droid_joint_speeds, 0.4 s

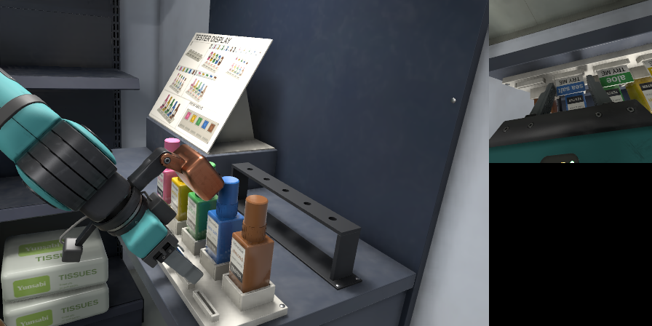R joints 29 -2 121 50 44 -83, 663 -197 840, 62 26 -74, -39 92 0, 60. Camera 650 -708 1165, 17 94 -31, 99 -15 9

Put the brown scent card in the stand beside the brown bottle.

[-0.03, -0.16, -0.22, -0.27, 0.24, 0.41, 0.46]
